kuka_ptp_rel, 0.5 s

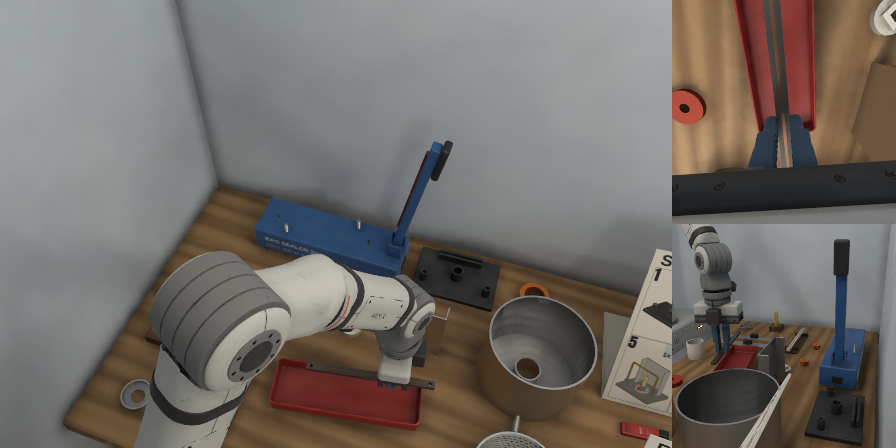R joints 30 21 120 0 39 -128, 441 -223 113, 0 0 -100, 99 12 0, 12. Torso joints 452. Camera -16 -270 1062, 61 19 -77, 29 -96 -1

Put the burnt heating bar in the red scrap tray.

PTP_REL {A1 -0.92, A2 0.50, A3 1.28, A4 -0.01, A5 -1.77, A6 0.92}
GRIP(0.1)
